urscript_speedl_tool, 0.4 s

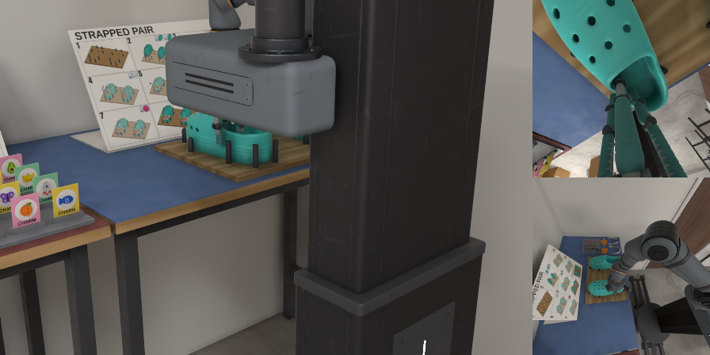R -81 381 1409, 1 100 0, 69 -1 72, 34. Base. Camera 449, 0 32 95, 100 0 0

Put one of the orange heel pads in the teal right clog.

speedl(in_tool([-0.002, 0.001, -0.109, 0.00, 0.00, 0.00]), a=5)
rq_move(187)
set_base([0.000, 0.000, 0.000])
